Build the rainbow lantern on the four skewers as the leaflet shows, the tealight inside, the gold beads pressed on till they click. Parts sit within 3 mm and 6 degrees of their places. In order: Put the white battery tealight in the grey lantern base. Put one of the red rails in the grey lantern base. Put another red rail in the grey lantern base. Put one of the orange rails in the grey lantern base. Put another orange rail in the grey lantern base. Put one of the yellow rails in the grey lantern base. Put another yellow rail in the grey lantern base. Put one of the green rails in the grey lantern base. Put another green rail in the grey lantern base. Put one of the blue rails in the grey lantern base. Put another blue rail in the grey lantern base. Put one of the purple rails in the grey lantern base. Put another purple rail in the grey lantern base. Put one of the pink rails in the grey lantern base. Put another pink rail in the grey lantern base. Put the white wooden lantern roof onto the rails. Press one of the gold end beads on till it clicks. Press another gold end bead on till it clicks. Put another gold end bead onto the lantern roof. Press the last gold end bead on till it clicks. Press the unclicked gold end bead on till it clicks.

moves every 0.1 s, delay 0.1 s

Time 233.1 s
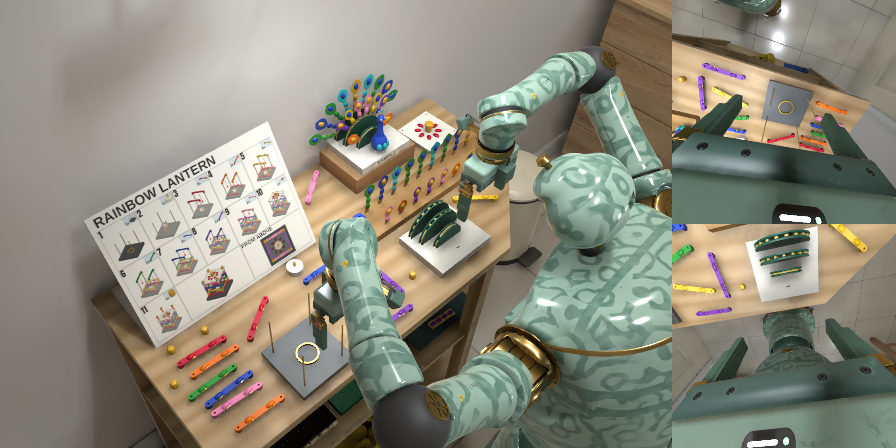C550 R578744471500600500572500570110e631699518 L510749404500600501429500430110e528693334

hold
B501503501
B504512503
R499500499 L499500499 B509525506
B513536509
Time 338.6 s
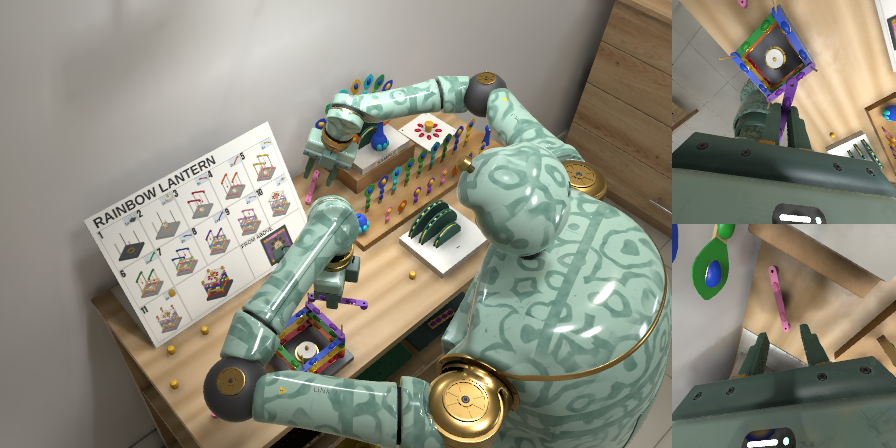C550 R496781523469595506594531483044e584719524 L502755419500600500523500597011e470720356

L479500489500518500500
L479500489500518500500e500504485
L479499490500518501500e500500485
L480499490500518501500e500499484
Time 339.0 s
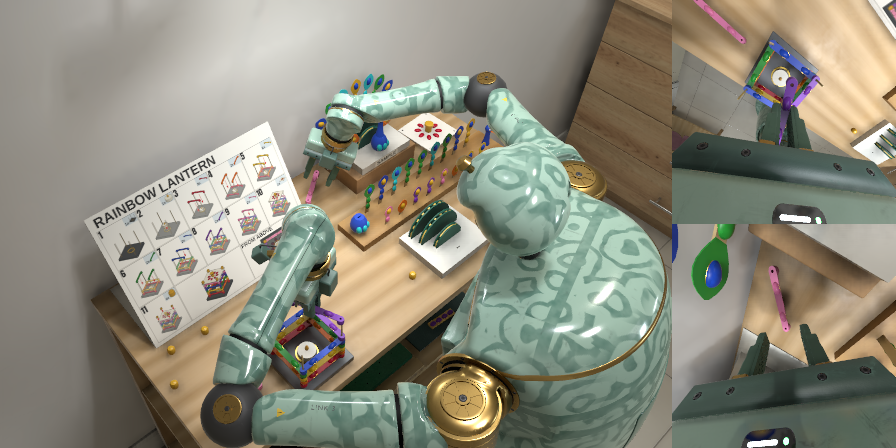C550 R496781523469595506594531483044e584719524 L493755415501600500545499589011e470722350

L480500490500517500500e500499484
L482501491500516500500e500500486
L485502492500514501500
L489507494500510501500
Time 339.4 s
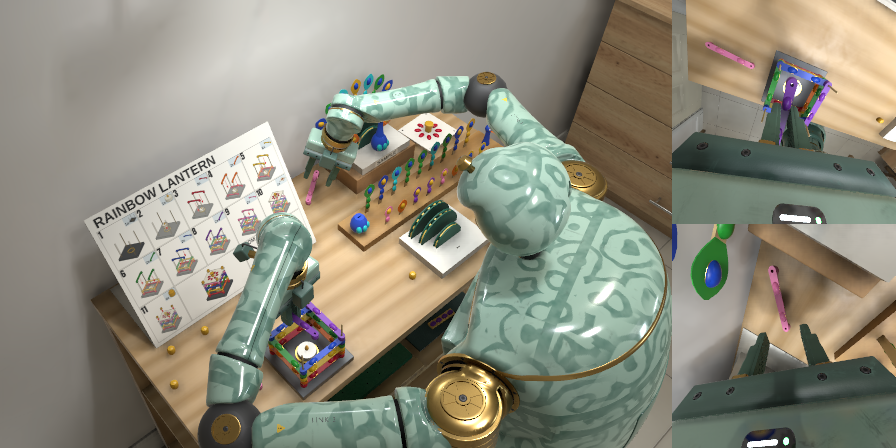C550 R496781523469595506594531483044e584719524 L485756411500600500567500574011e470722343

L493512496500506500500
L497511498
L500505499
L501501500
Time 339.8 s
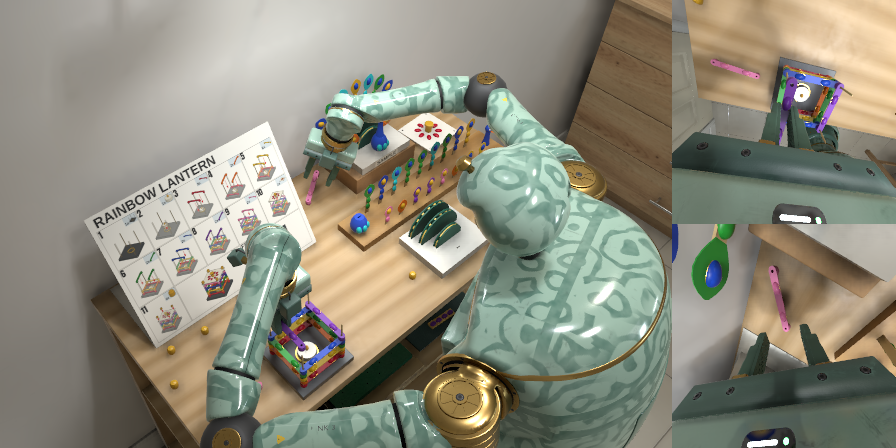C550 R496781523469595506594531483044e584719524 L481760409500600500575500567011e471727341

hold
L500500500
hold
hold
L501502498
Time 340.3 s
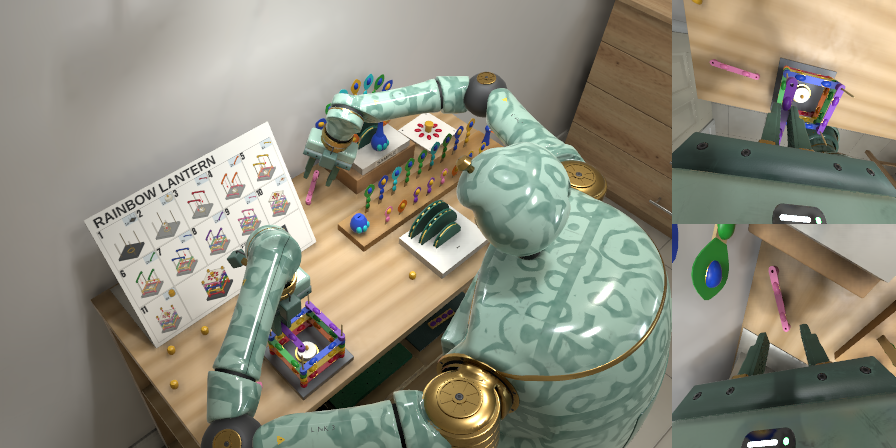C550 R496781523469595506594531483044e584719524 L481760409500600500574500567011e471727341

L501505496500499500500
L501509497
L501511499
L501507500
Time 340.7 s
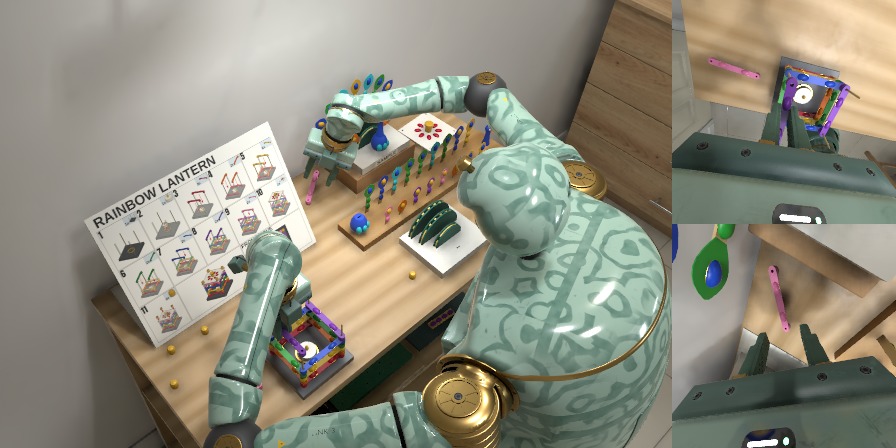C550 R496781523469595506594531483044e584719524 L481764408500600500574500567011e471729340

hold
hold
R494517498500501500478 L501508500
R488533497 L501517500
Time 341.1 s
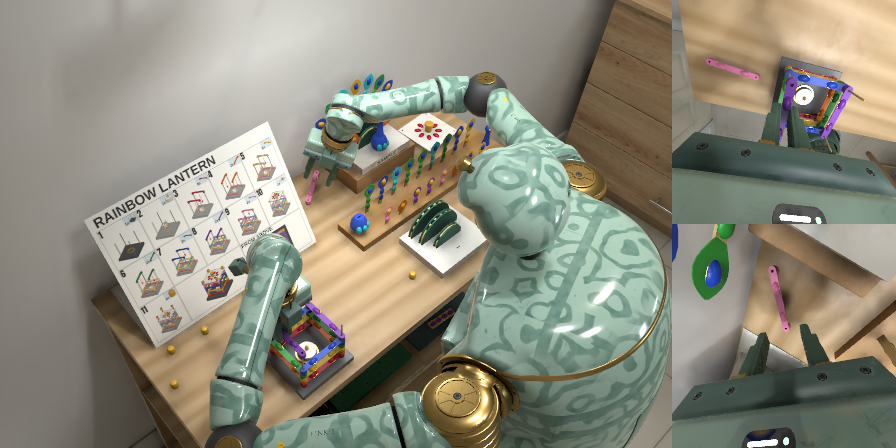C550 R496781523469595506593531483044e584719524 L481765408500600500574500567011e471730339

R488533499500501500500 L500521500
R492524501 L501518500
R497513500 L501513500
R499506500 L501509500
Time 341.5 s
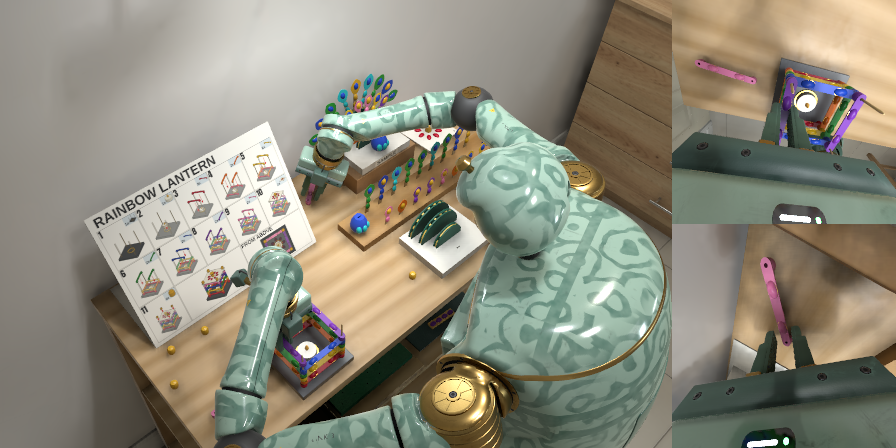C550 R491795523470595506593531482022e578726522 L481773408500600500574500567011e473737339

R499502500 L501505500
hold
hold
R501500500500500500478 L501500500500500500511
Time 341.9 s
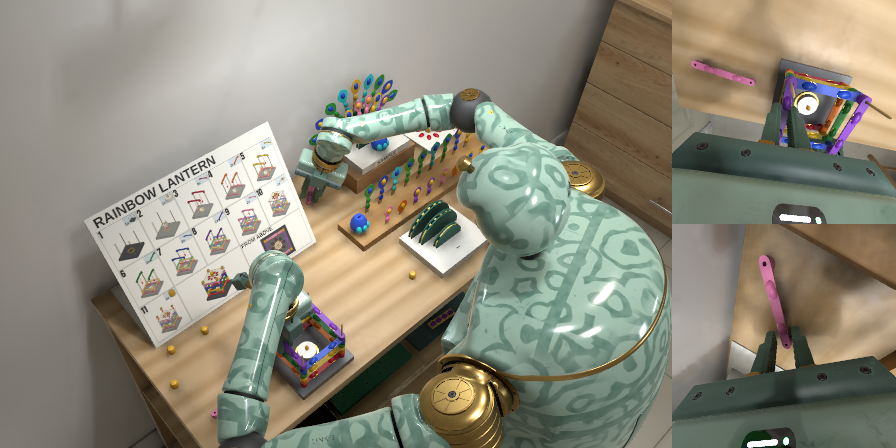C550 R491796522470595506593531482022e577727521 L481775408500600500574500567011e473739339

hold
R501500500
hold
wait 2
R501496500 L500485499
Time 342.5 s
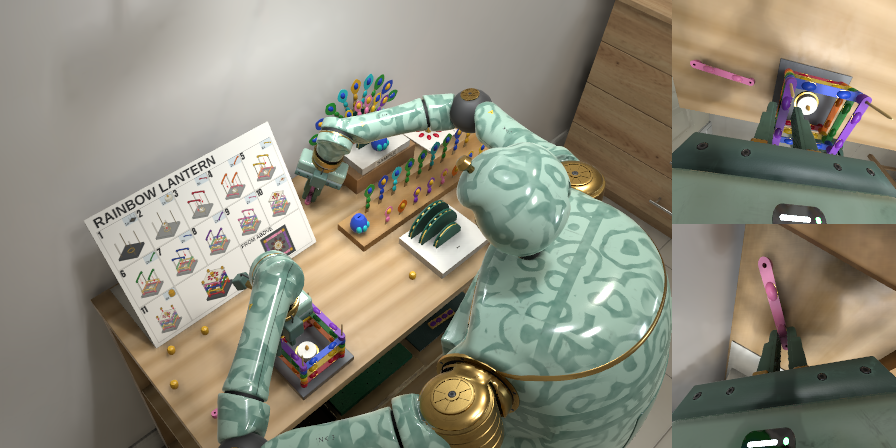C550 R491796522470595506593531482011e577727521 L481775408500600500574500567022e473739339

R502492499 L500470496500498500500
R506493494 L502462484500495500500
R511497488 L504464471500491500500
R514499485 L504476460500486500500
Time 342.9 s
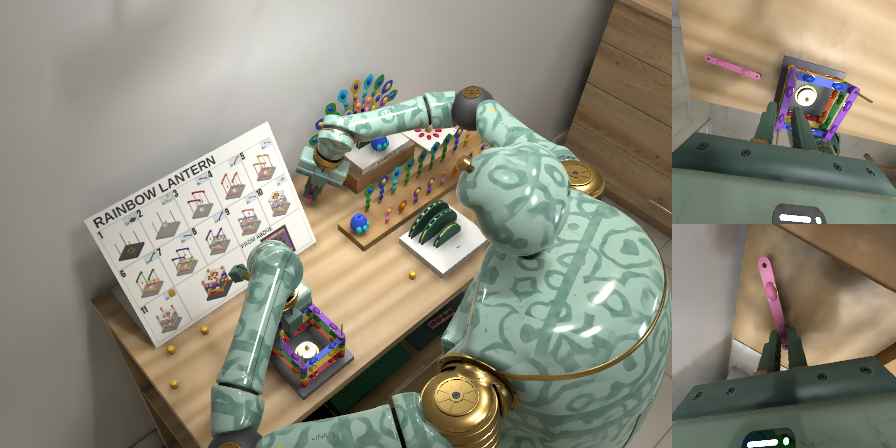C550 R492794522470595506593531482011e579726522 L481765405500600500572500570022e472730336

R514497485 L505492453499483499500e512491453
R509489490500498500500 L506509451499483499500
R503481496500496500500 L505520453499484499500
R501484498500492499500 L504520462500487500500
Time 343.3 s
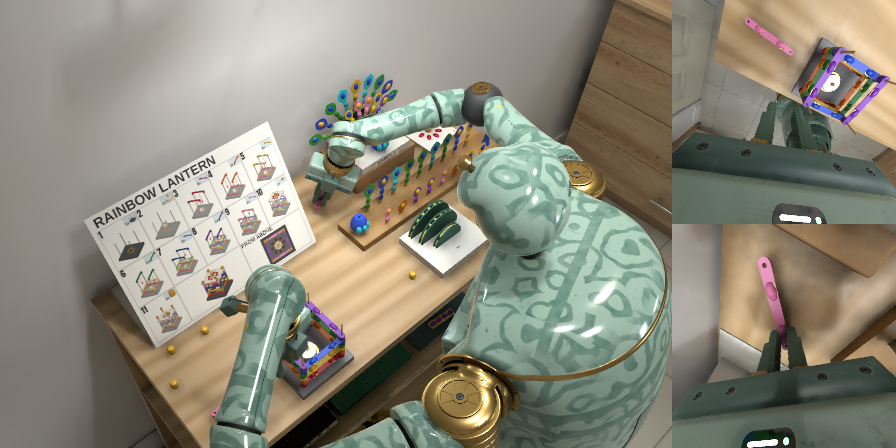C550 R497792516469595506593531483011e583725524 L483760386500600500554500584022e476724316

R501491498500487500500 L503514473500491500500
R502497498500484500500 L502507486
R501500498499484500500 L501502496499499500500
R501506497499487500500
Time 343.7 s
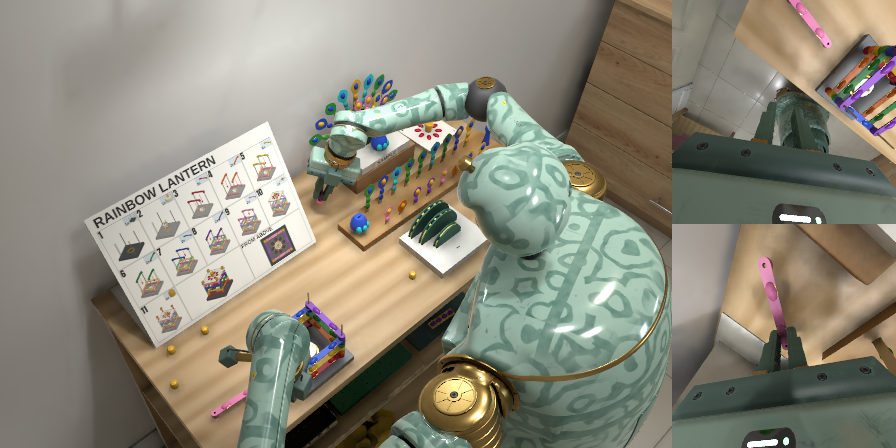C550 R498787515469595500595531500011e585722524 L484767374500600501541499591022e484726303

R501512497500490500500
R501515499
R501516499500498500500
R501512499
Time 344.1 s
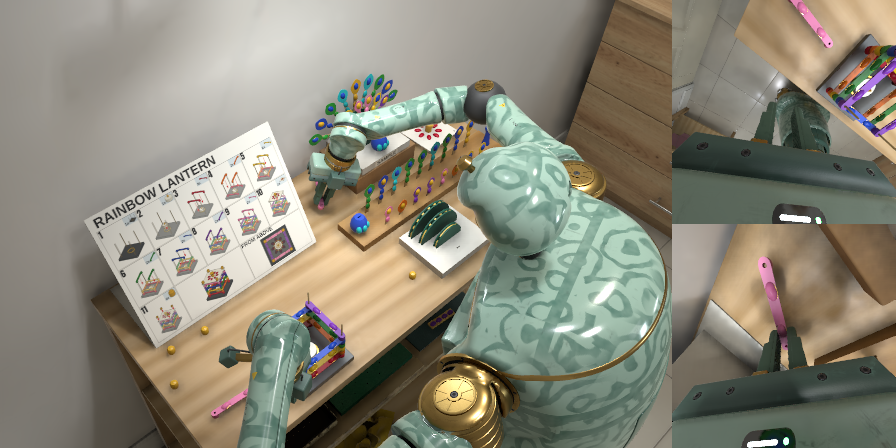C550 R498792514470595495594531514011e584725524 L484767374500600500541500591022e484726303

R500506500500500500511
R500502500
R501500500
hold
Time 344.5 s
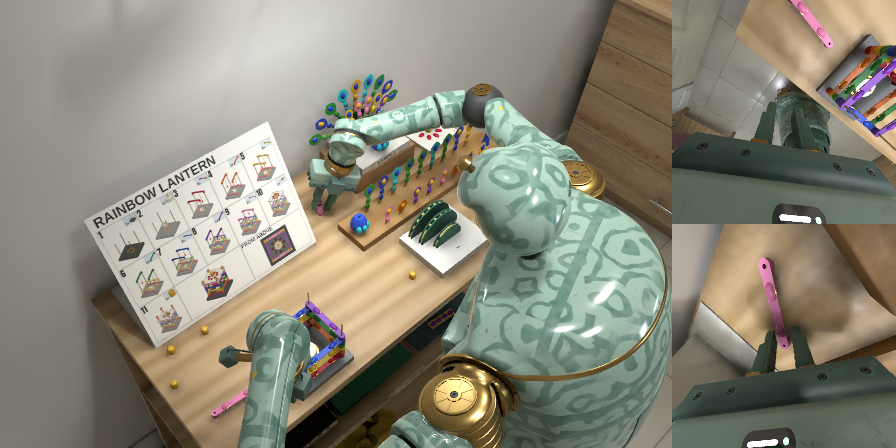C550 R498796514470595495594531515022e584726524 L484767374500600500541500591022e484726303

hold
hold
R504490500
R506479501
R504472502501499499500
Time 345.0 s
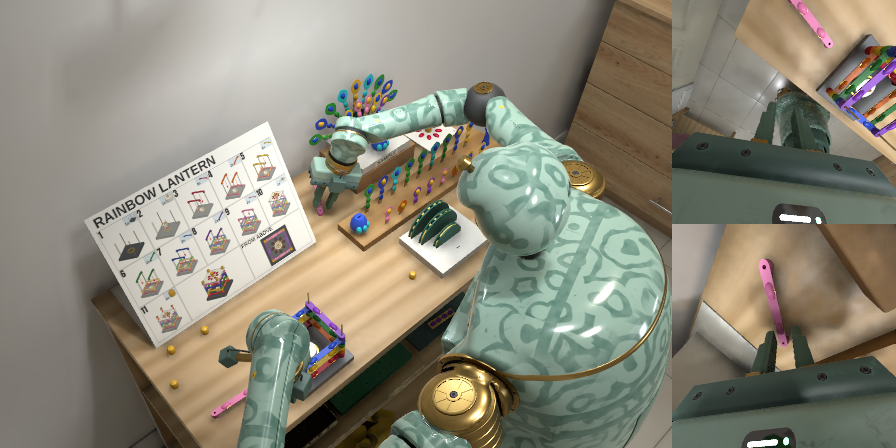C550 R499793514470595495594531514022e585726524 L484767374500600500541500591022e484726303

R501472503501499496522
R498476505501500490500
R496482507502500486500
R496486508503500485500
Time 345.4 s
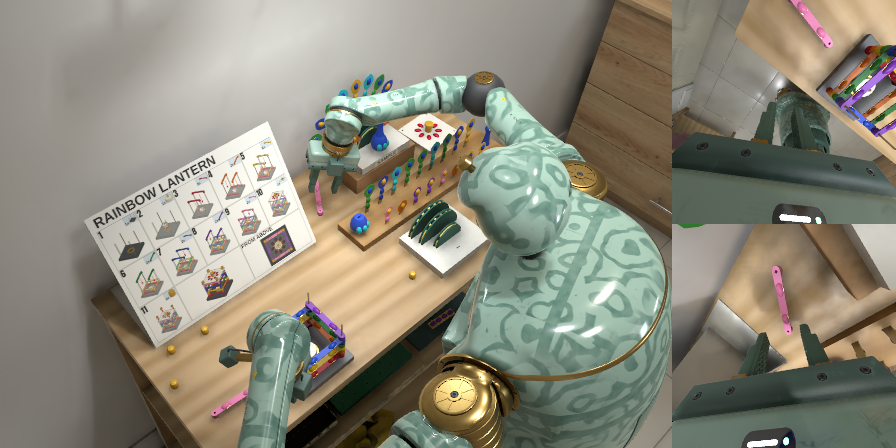C550 R499782516480598496597521515044e582719524 L484767374500600500541500591022e484726303

R497490507502500486500
R498498506502500490500
R499505504502500493500
R500506502501500496500
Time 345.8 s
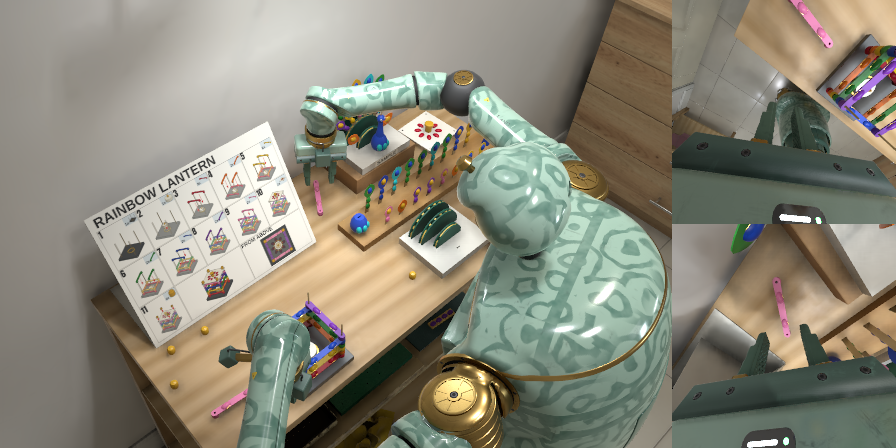C550 R497779520498600500599502516044e570713518 L484767374500600500541500591022e484726303

R500504500
R500502500
hold
R501500500
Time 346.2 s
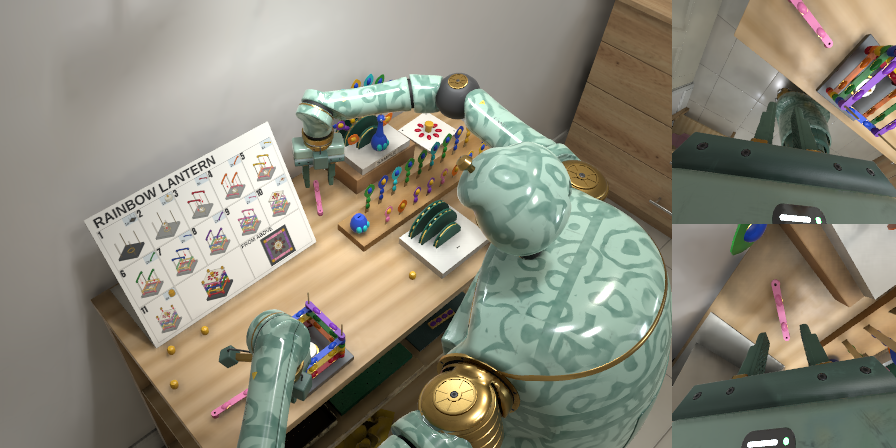C550 R497781520500600500599500516044e568714516 L484767374500600500541500591022e484726303

hold
R500502500500501500482
R499518500500502500500
R499533500500503500500
R499533500
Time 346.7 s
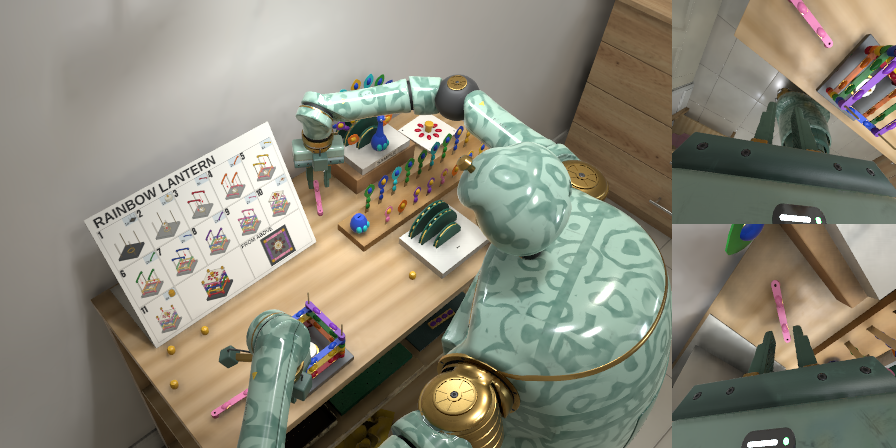C550 R497784520500600500599500514026e567716516 L484767374500600500541500591022e484726303

R499524500500501500500
R500514500
R501506499
R501502499
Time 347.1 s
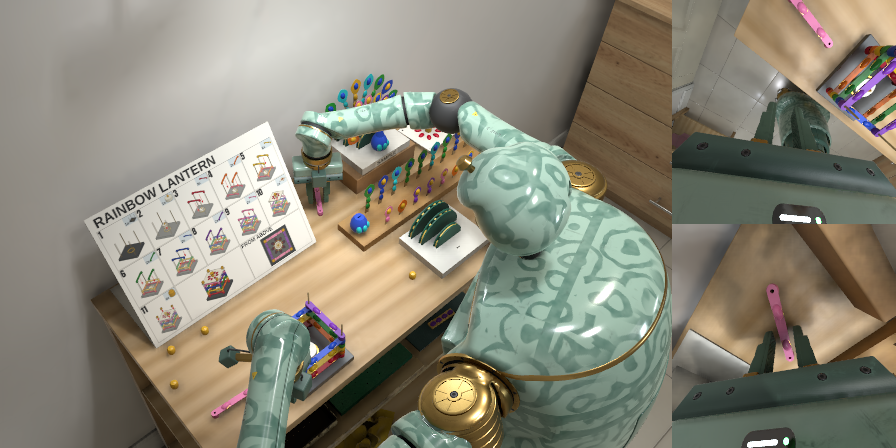C550 R496796520500600500599500512026e566722515 L484767374500600500541500591022e484726303

hold
hold
R500499500500500500474
hold
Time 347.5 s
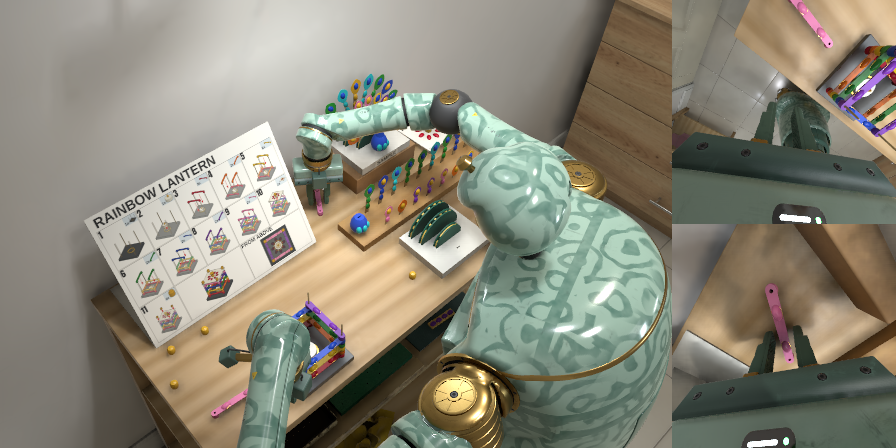C550 R497797520500600500599500512026e566723515 L484767374500600500541500591022e484726303

hold
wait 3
R501496500
R500492499
R498494494
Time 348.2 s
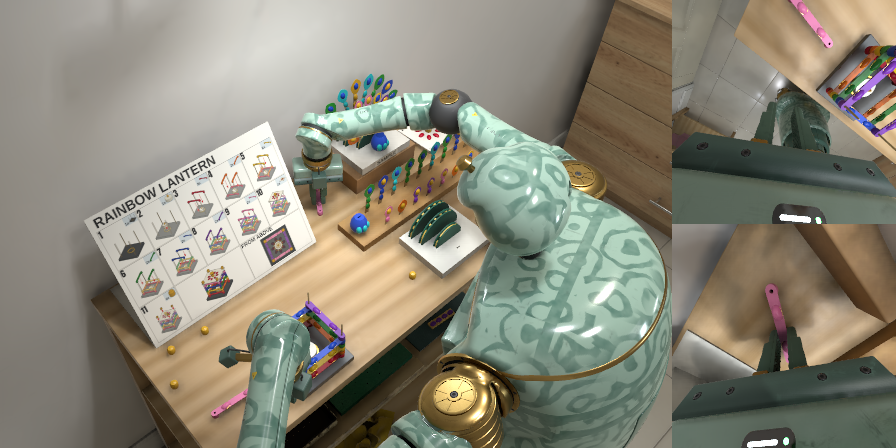C550 R497796520500600500599500512011e566722515 L484767374500600500541500591022e484726303

R497495489
R498485491
R499471496
R500458497500501500500
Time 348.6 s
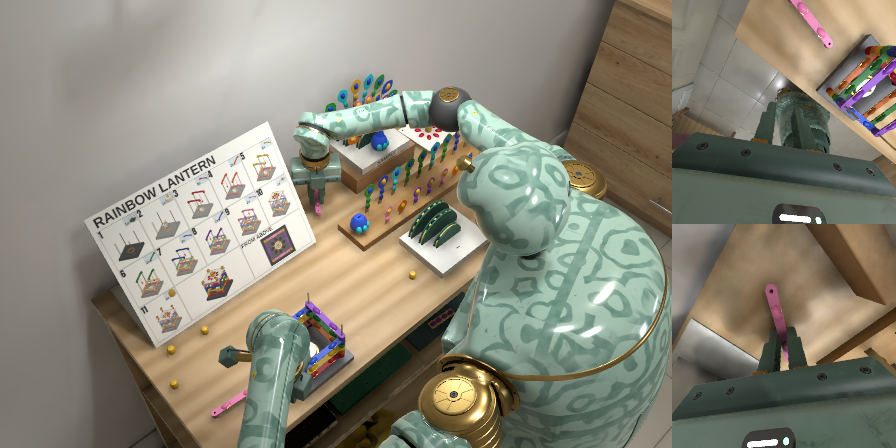C550 R495792517500600500599500512011e565720514 L484767374500600500541500591022e484726303

R500450495500502500500
R500449490500503500500
R499452484500504500500
R497460472500508500500
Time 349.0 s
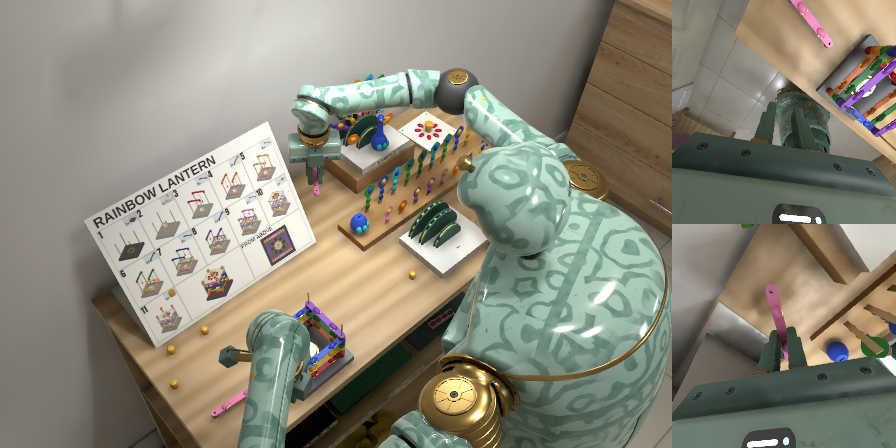C550 R495772515500600500600500509011e567709515 L484767374500600500541500591022e484726303

R495471460500511500500
R494484452499513500500
R494493449499515500500
R494498448499515500500
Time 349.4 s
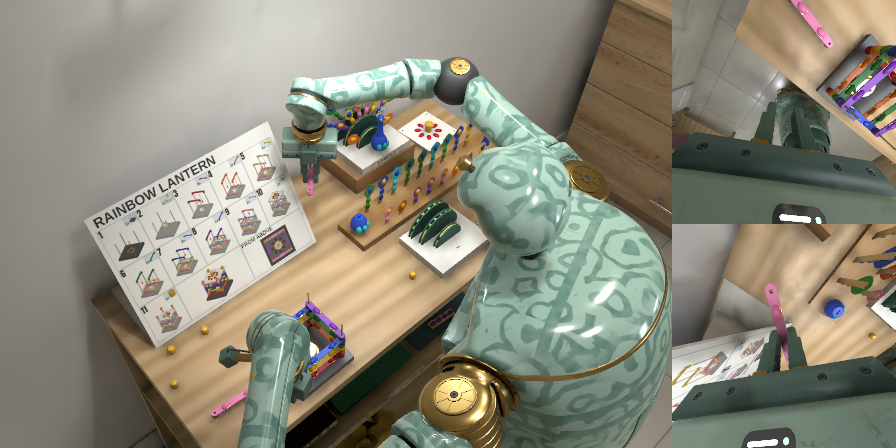C550 R493759499500600500600500494011e564701511 L484767374500600500541500591022e484726303

R494498447499515500500
R494498447500515500500
R494498447500515500500
R494498448499515500500e478505477
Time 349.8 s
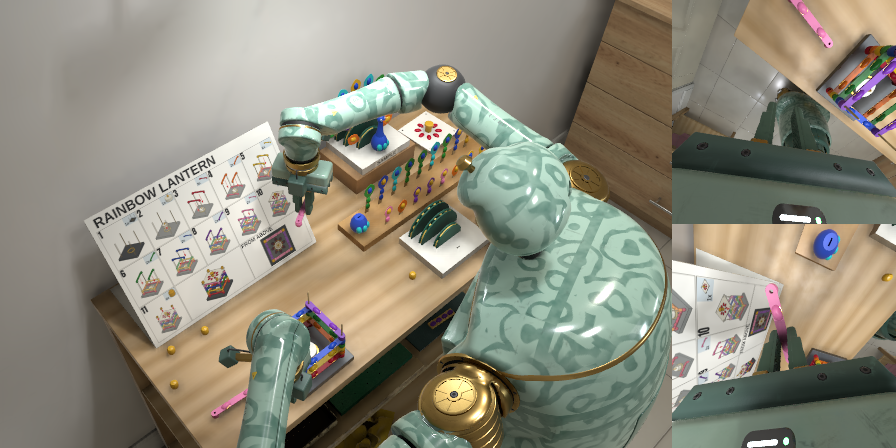C550 R490758476500600500596500471011e556701504 L484767374500600500541500591022e484726303

R494497448499515500500e478506475
R494497448500515500500
R494498448500515500500
R494498448499515500500
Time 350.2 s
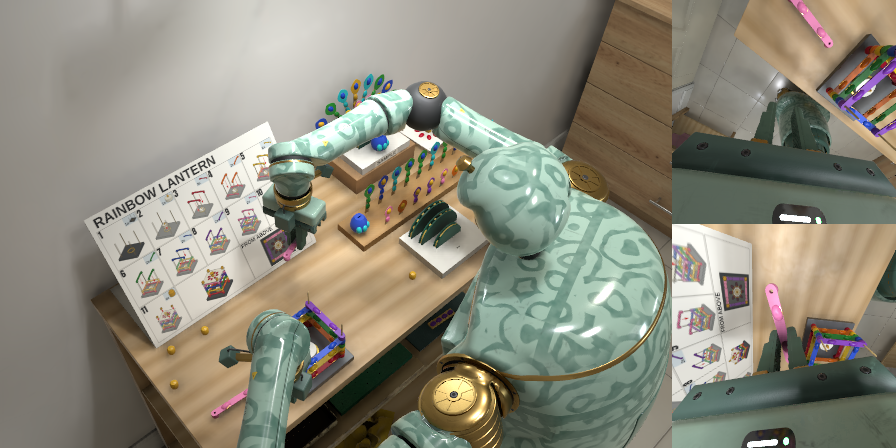C550 R487757453500600501586500450011e546703493 L484767374500600500541500591022e484726303

R494498449499514500500
R495499455500513500500
R496502462500511501500
R497507473500508501500
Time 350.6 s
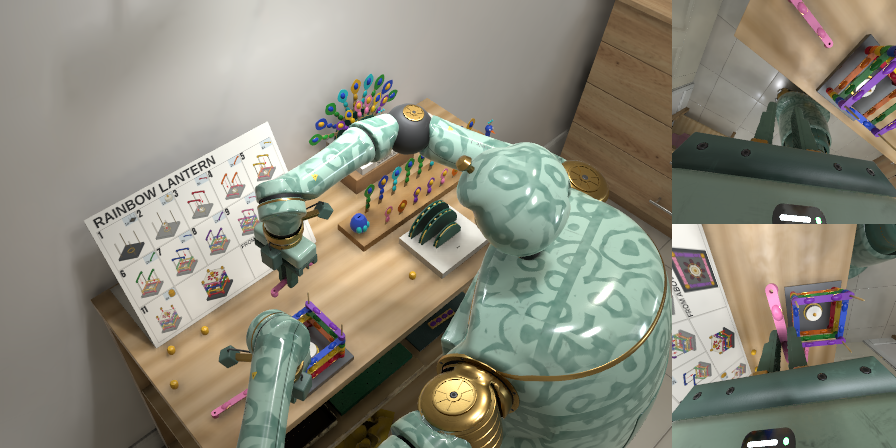C550 R484756431501600500573500432011e538703477 L484767374500600500541500591022e484726303

R498511484500505500500
R500510492
R501506498
R501502500
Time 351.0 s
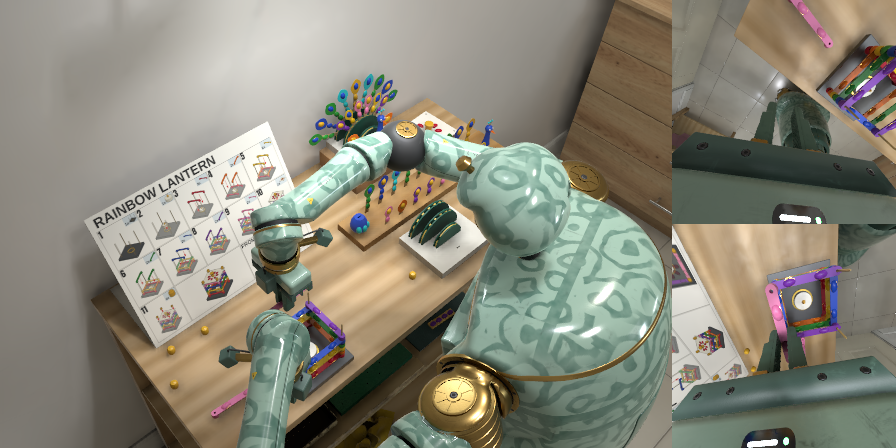C550 R483760422501600500567500426011e535706470 L484767374500600500541500591022e484726303

hold
hold
R499502501500501501500
R499505502
R499509502
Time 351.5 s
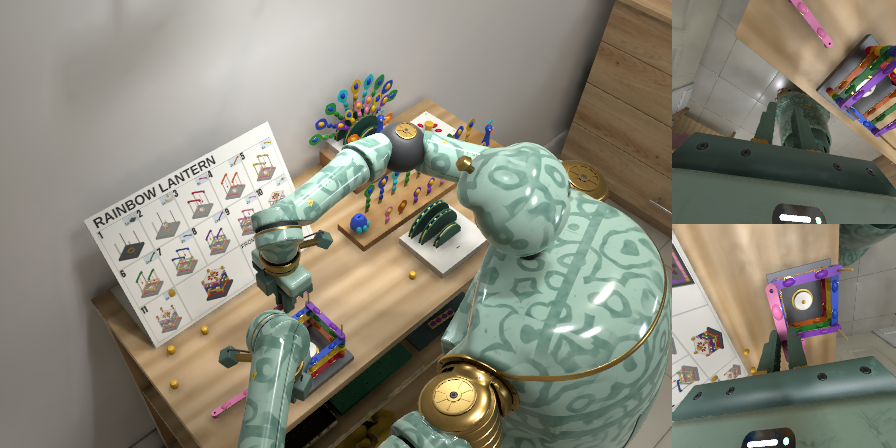C550 R482761422500600500567500426011e535707471 L484767374500600500541500591022e484726303

R500511501
R501507500
hold
hold
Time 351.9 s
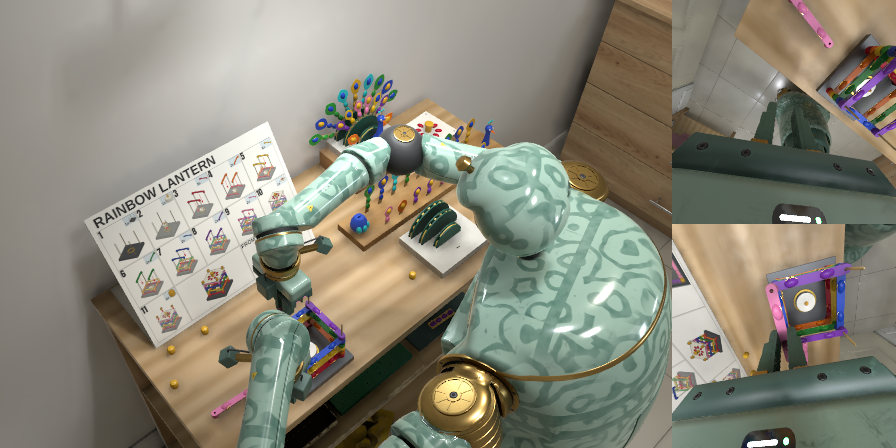C550 R482765423500600500567500426011e535709471 L484767374500600500541500591022e484726303

R500507500
R500513500
R501513500
R501509500
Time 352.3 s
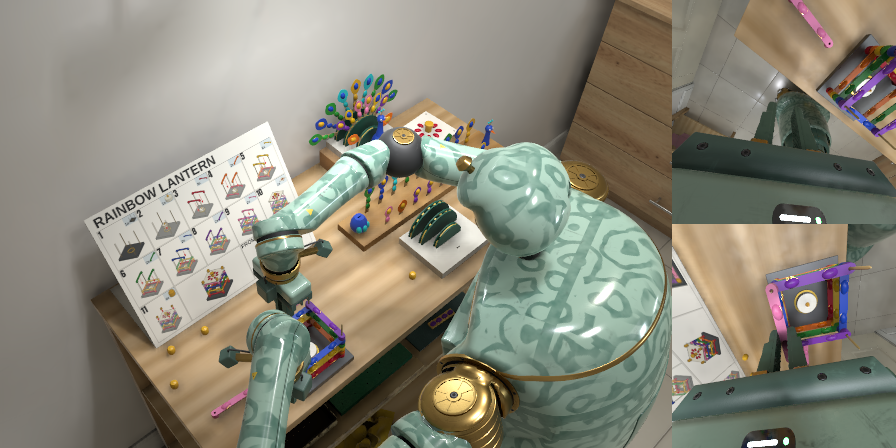C550 R482768423500600500567500426011e535711471 L484767374500600500541500591022e484726303

R501508500
R500507500500500500511
R500504500
hold
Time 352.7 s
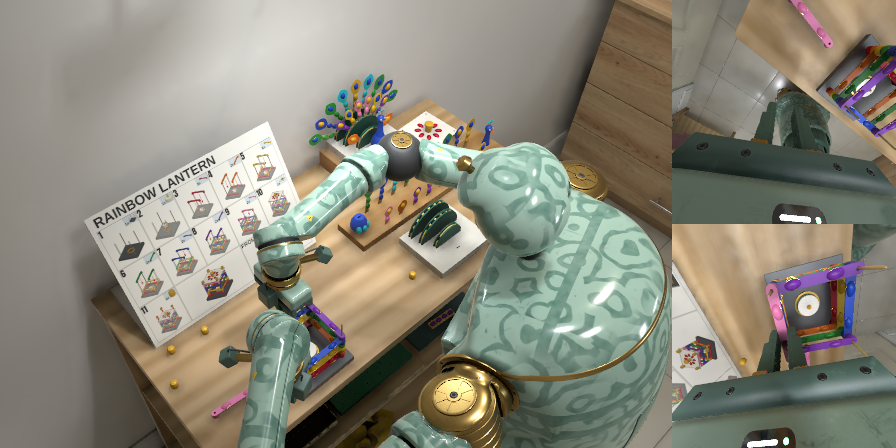C550 R482772423500600500567500426013e535713471 L484767374500600500541500591022e484726303

hold
hold
hold
R501487500 L496501503500495500500
R502474502 L492503506500490500522
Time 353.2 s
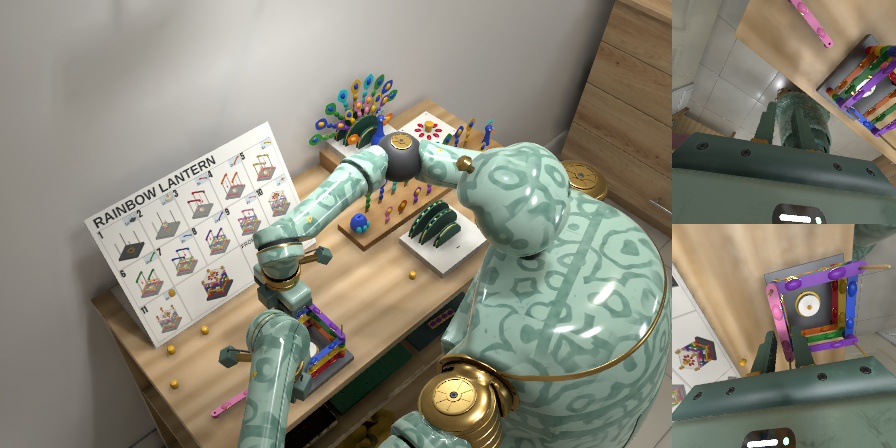C550 R482772423500600500567500426022e535713471 L484767374500600500540500592022e484726303

R506469511e505484511 L488504507500486500500
R510469520 L486504509500483500500
R515478531 L485504510500482500500
R519488539500499499500 L485505510500482500500
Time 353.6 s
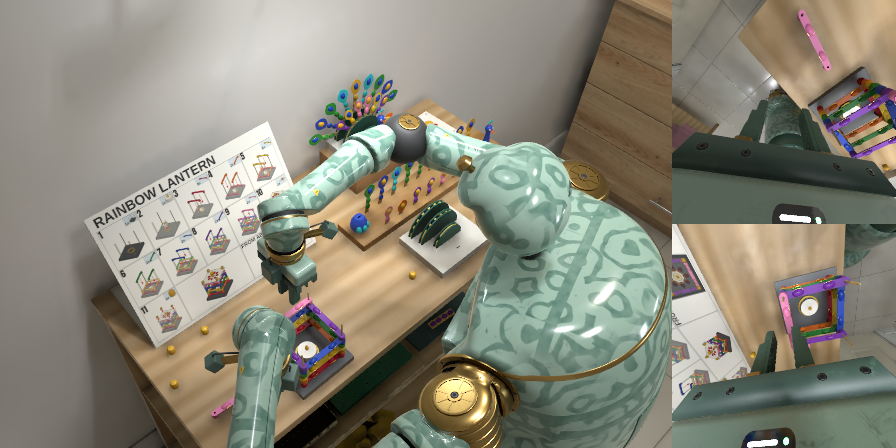C550 R485759429499600500567501426022e537706476 L478769378500600500518500598044e482727306

R520499542 L485505510500482501500
R520508542500499500500 L485504510500483501500
R519517540 L485504509500483500500
R517521537 L485505509501482500500
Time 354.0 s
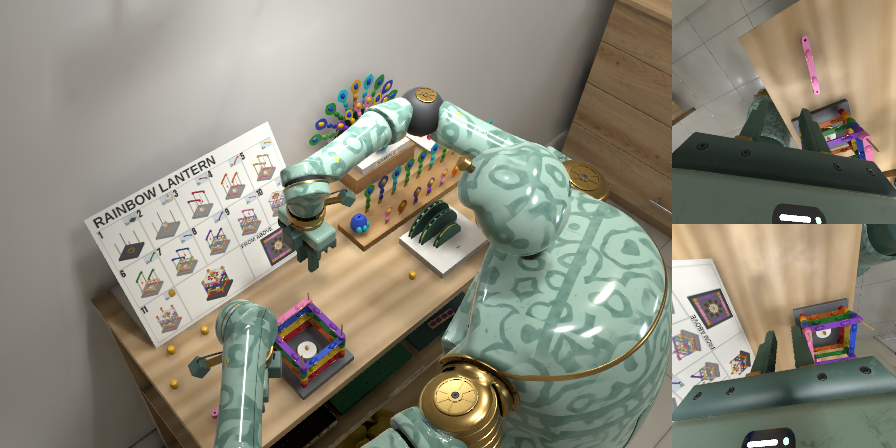C550 R494760447499600500568500426022e546705494 L471771382500600500491500600044e480728311

R513519528501499499500 L485505509500482501500
R509513518 L485504510500483501500
R505506509 L485504509500483500500
R502502503500500500500 L486505509500483500500
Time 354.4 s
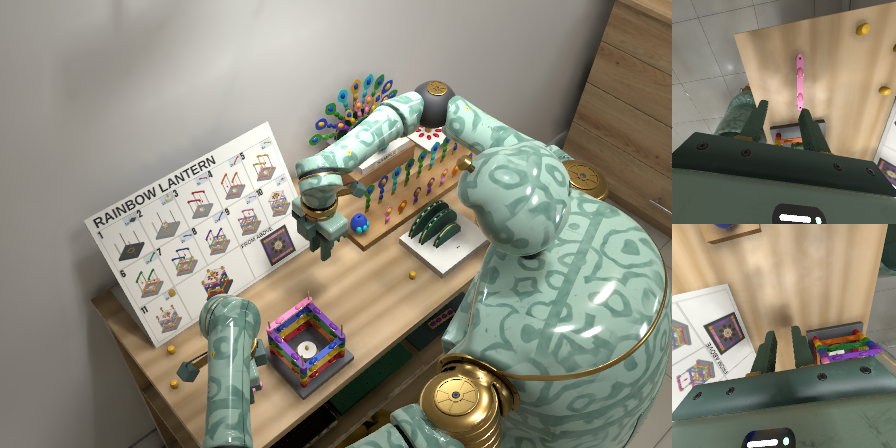C550 R499767458500600500569500427022e553709504 L464774386500600500464500593044e477728315

L487505508500485501500
L489506507501487501500
L492509505501490500500
L495512503500493500500
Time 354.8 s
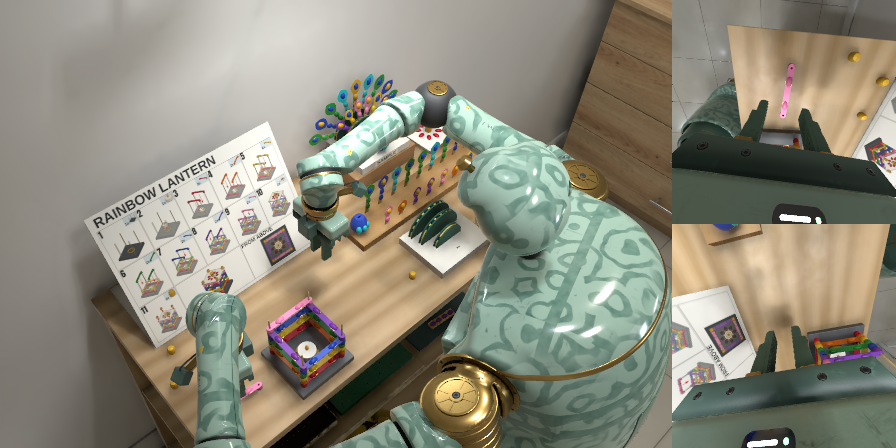C550 R499768458500600500569500427022e554710504 L459777390500600500445500583044e476729320

L498510501
L500506500
hold
hold
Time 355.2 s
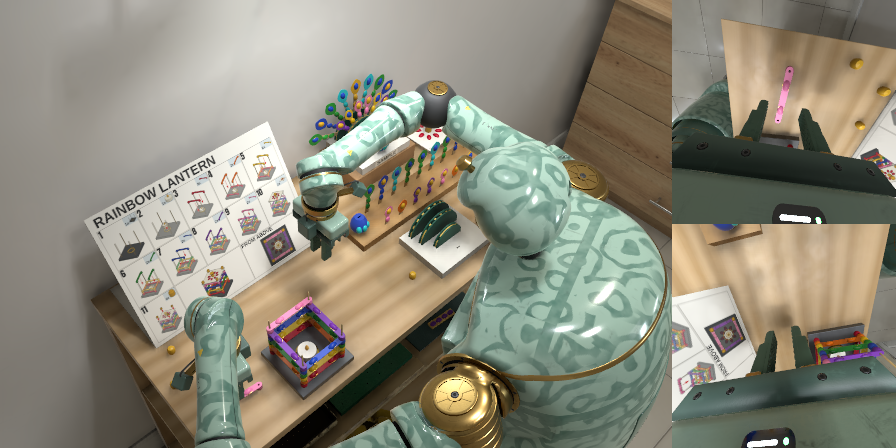C550 R499768458500600500569500427022e554710504 L458781390500600500441500581044e476731321

hold
L498518498500500500482
L496535497500499500500
L498535498
L500525499
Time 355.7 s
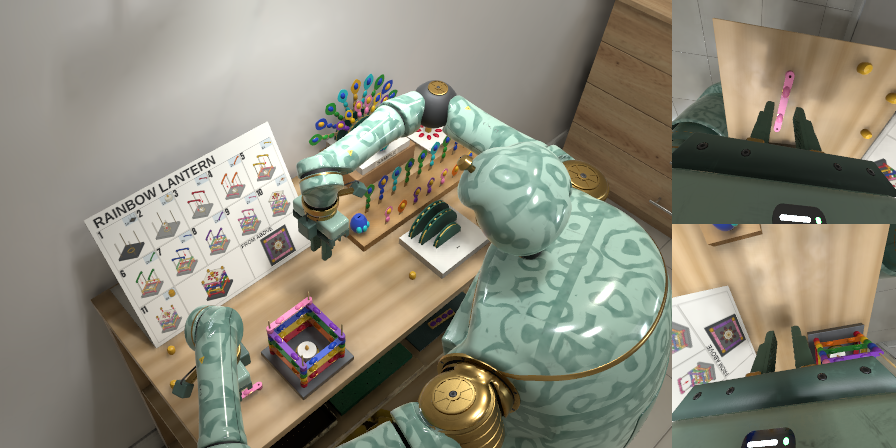C550 R499768458500600500569500427022e554710504 L457789390501600500440501580026e477735320

L501514500
L501506500
hold
hold
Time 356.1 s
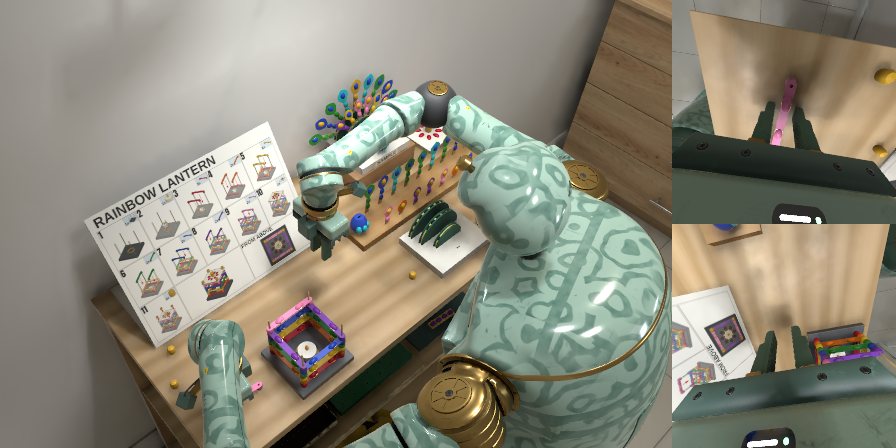C550 R499768458500600500569500427022e554709504 L457796390500600500440500580026e478739321

L500499500500500500474
hold
hold
hold
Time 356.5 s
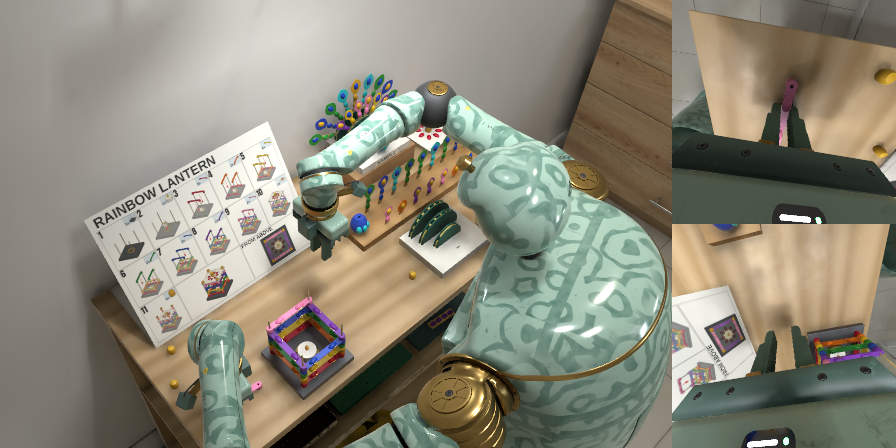C550 R499768458500600500569500427022e554710504 L456796390500600500440500580011e478739321

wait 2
R511497509 L501487500
R522495520 L503473500
R531493530e532500528 L507461502
R536493535 L511456503500499500500
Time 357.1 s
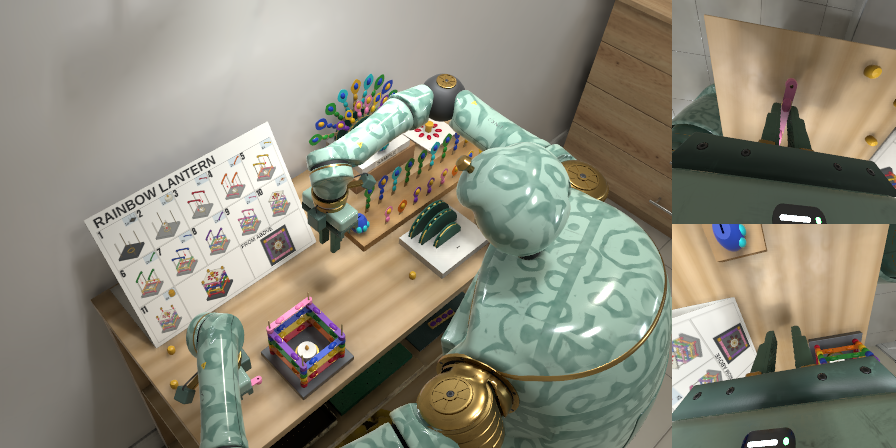C550 R505766464500600500569500427022e559709509 L457788390500600500440500580011e477736320

R536493538 L513454504
R536492539500500500524 L516454505500499500500
R535492540 L522458507499499500500
R534492541 L529464510499498500500
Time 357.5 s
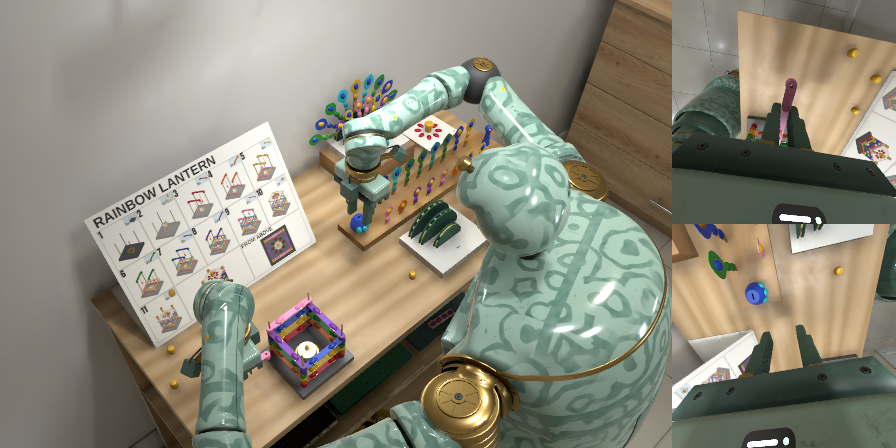C550 R521763481499600500569500427045e578708521 L463769392499600501439499579011e475726321

R533493542501500499500 L536472512500497499500
R532494542 L541479514500497499500
R530496543 L544485515500497499500
R529498545 L544491515500497499500
